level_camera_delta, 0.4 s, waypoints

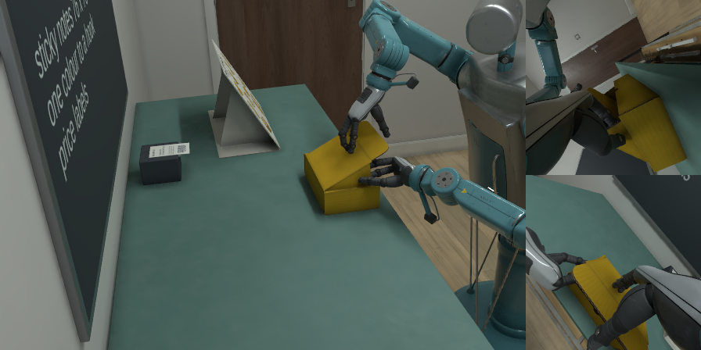R 230 622 1375, 17 98 6, -92 18 -35, 93, tips 15 -7 125, 21 101 126, 4 101 125. L 205 674 1279, -96 20 20, -17 16 -97, 0, tips 15 -32 123, 20 -44 123, 4 -46 124. Base. Camera 1582, -3 46 89, 100 6 0

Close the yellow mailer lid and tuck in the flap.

R486503498502500492501t500498499i500499500m500500500 L500500500500500500500t507478492i498519489m501510493 B500500500
